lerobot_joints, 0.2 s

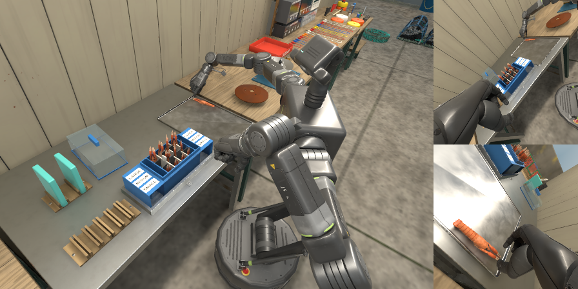R joints 76 72 -86 54 132 -65 -102, 485 -559 907, 24 -10 -97, 40 91 0, 16, tips 15 25 124, 15 68 126, 7 43 74, -10 40 66, -21 39 60. L joints -5 95 57 121 128 -91 -3, 261 301 1237, 0 0 -100, -65 76 0, 9, tips 15 -30 124, 16 -65 126, 6 -43 74, -10 -40 66, -21 -40 59. Torso joints 312. Base. Camera 300 783 1753, 2 -73 -68, -99 -9 7
{"right_j1.pos": 75.9, "right_j2.pos": 71.9, "right_j3.pos": -86.1, "right_j4.pos": 54.0, "right_j5.pos": 132.3, "right_j6.pos": -65.4, "right_j7.pos": -102.5, "right_grip.pos": 17, "right_thumb_x.pos": 15.0, "right_thumb_y.pos": 24.6, "right_thumb_z.pos": 124.2, "right_index_x.pos": 15.1, "right_index_y.pos": 68.4, "right_index_z.pos": 125.8, "right_middle_x.pos": 6.7, "right_middle_y.pos": 43.2, "right_middle_z.pos": 73.7, "right_ring_x.pos": -9.6, "right_ring_y.pos": 39.9, "right_ring_z.pos": 65.6, "right_little_x.pos": -21.5, "right_little_y.pos": 39.3, "right_little_z.pos": 59.7, "left_j1.pos": -4.8, "left_j2.pos": 95.3, "left_j3.pos": 56.6, "left_j4.pos": 120.6, "left_j5.pos": 128.5, "left_j6.pos": -90.9, "left_j7.pos": -2.5, "left_grip.pos": 10, "left_thumb_x.pos": 14.9, "left_thumb_y.pos": -29.6, "left_thumb_z.pos": 124.3, "left_index_x.pos": 15.5, "left_index_y.pos": -64.6, "left_index_z.pos": 125.8, "left_middle_x.pos": 6.4, "left_middle_y.pos": -43.3, "left_middle_z.pos": 74.3, "left_ring_x.pos": -9.7, "left_ring_y.pos": -39.9, "left_ring_z.pos": 66.1, "left_little_x.pos": -21.4, "left_little_y.pos": -39.5, "left_little_z.pos": 59.1, "t1.pos": 311.9, "forward.pos": 0.0, "left.pos": 0.0, "turn_left.pos": 0.0}

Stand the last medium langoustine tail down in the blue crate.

{"right_j1.pos": 75.9, "right_j2.pos": 71.8, "right_j3.pos": -86.1, "right_j4.pos": 54.1, "right_j5.pos": 132.2, "right_j6.pos": -65.3, "right_j7.pos": -102.3, "right_grip.pos": 17, "right_thumb_x.pos": 15.4, "right_thumb_y.pos": 24.4, "right_thumb_z.pos": 124.2, "right_index_x.pos": 15.0, "right_index_y.pos": 68.6, "right_index_z.pos": 125.8, "right_middle_x.pos": 6.6, "right_middle_y.pos": 43.1, "right_middle_z.pos": 73.7, "right_ring_x.pos": -9.7, "right_ring_y.pos": 39.9, "right_ring_z.pos": 65.7, "right_little_x.pos": -21.3, "right_little_y.pos": 39.3, "right_little_z.pos": 59.9, "left_j1.pos": -4.8, "left_j2.pos": 95.3, "left_j3.pos": 56.6, "left_j4.pos": 120.6, "left_j5.pos": 128.5, "left_j6.pos": -90.9, "left_j7.pos": -2.5, "left_grip.pos": 10, "left_thumb_x.pos": 14.8, "left_thumb_y.pos": -29.6, "left_thumb_z.pos": 124.3, "left_index_x.pos": 16.1, "left_index_y.pos": -64.8, "left_index_z.pos": 125.8, "left_middle_x.pos": 6.3, "left_middle_y.pos": -43.3, "left_middle_z.pos": 74.5, "left_ring_x.pos": -9.8, "left_ring_y.pos": -40.6, "left_ring_z.pos": 65.5, "left_little_x.pos": -21.2, "left_little_y.pos": -39.5, "left_little_z.pos": 58.5, "t1.pos": 311.9, "forward.pos": 0.0, "left.pos": -0.1, "turn_left.pos": 0.0}
